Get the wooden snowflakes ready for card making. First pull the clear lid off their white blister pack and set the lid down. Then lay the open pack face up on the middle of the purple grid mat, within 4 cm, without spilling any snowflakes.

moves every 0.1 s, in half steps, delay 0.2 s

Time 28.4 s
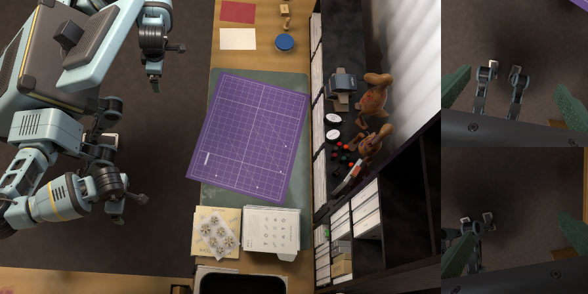C569 R433842329500600500495500400110e360799308 L456833439500600500495500400110e450799512

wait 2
R502504493499504498500
R505510483501510497500e497518491
R507516472502514495500e496532484
R510522464502520493500e497544480
R514530458502526493500e501552478
R520538456502528493500e506560476
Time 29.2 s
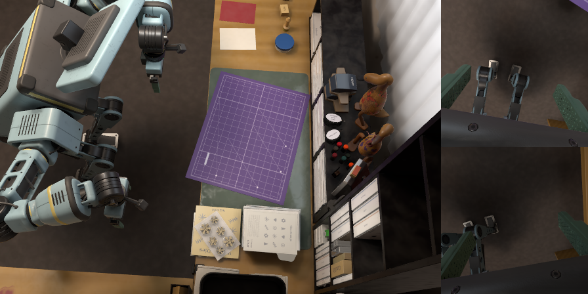C569 R433844325502600500488501401110e359803307 L456833439500600500495500400110e450799512

R526546456502530493500e512568476
R534554460501532491500e520576478
R542560465501534491500e529580481
R552560474500532494500e548580484
R563560485498530494500e558574489
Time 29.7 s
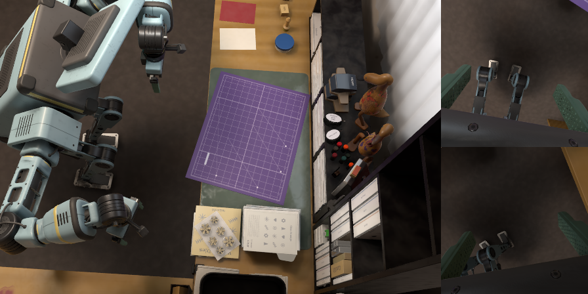C569 R440855314510599501462505408110e362821300 L456834439500600500495500400110e450800512

R571558497495530493500e566570495
R578548509491528493500e575560502
R584538520488524492500e585546511
R589524527486522490500e587536517
R587514534485518488500e582526521
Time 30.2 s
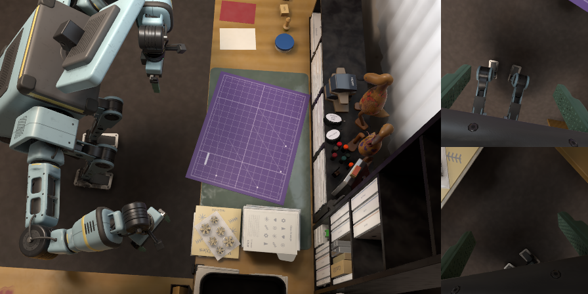C569 R458871310516599494437506423110e378841298 L456833439500600500495500400110e450799512

R582504536484516487500e579510524
R575494536484514487500e571504525
R566486535484512487500e565500527
R557482532484510487500e554494525
R546480528487506488500e542492521
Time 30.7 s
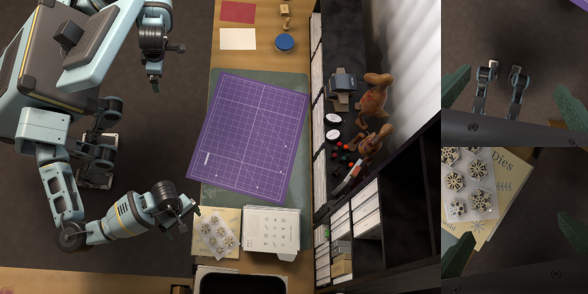C569 R481874319523595477424503435110e401847304 L456833439500600501495501400110e450800512

R534484524490504489500e532492516
R523488515493504492500e521494511
R511494507e508496504
R503498503
hold
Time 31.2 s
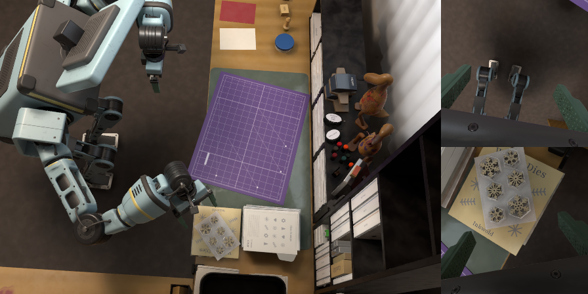C569 R493869326531588465420504440110e412845310 L456834439500600501495501400110e450799512

hold
hold
R509506501496500500496
R516514503491502499500
R520516503492504501500
R518514504494502500500
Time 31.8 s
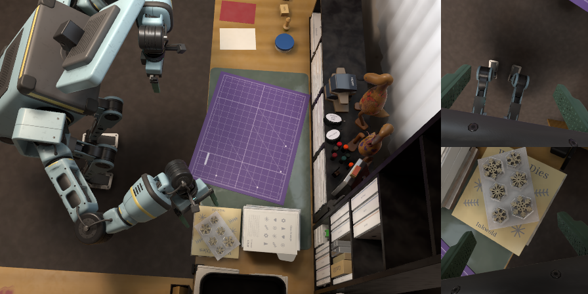C569 R494869326531588464420503440106e413845310 L455833439500600500495500400110e450800512

R510508503496502500500
R503502501
hold
R500500500
R501502497
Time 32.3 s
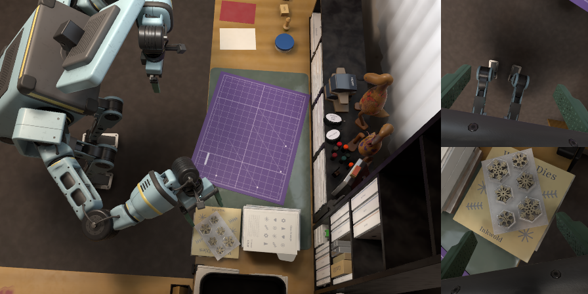C569 R497872327530586458419500441106e417846313 L456833439500600500495500400110e450800512

R509508484
R520514469
R529520453
R536524442
R533530445
R526534461
